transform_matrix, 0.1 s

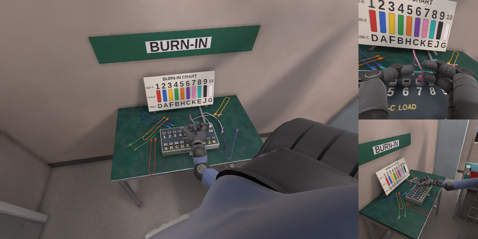R 600 -506 105, 80 -52 -30, -53 -85 8, 18, tips 0 -21 159, 15 19 160, -15 21 161. Base. Head -35 50. Camera 112 -49 953, 53 -37 -77, -57 -82 0
matrix: 0.296 -0.526 0.797 0.600 -0.094 -0.847 -0.524 -0.506 0.951 0.081 -0.300 0.105; gripper: 0.018; thumb: 0.000 -0.021 0.159; index: 0.015 0.019 0.160; middle: -0.015 0.021 0.161
base: 0.000 0.000 0.000
head: -0.610 0.874

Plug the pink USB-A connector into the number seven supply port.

matrix: 0.300 -0.525 0.796 0.599 -0.102 -0.847 -0.521 -0.503 0.948 0.075 -0.308 0.096; gripper: 0.016; middle: -0.015 0.017 0.160
base: 0.000 0.000 0.001
head: -0.607 0.873
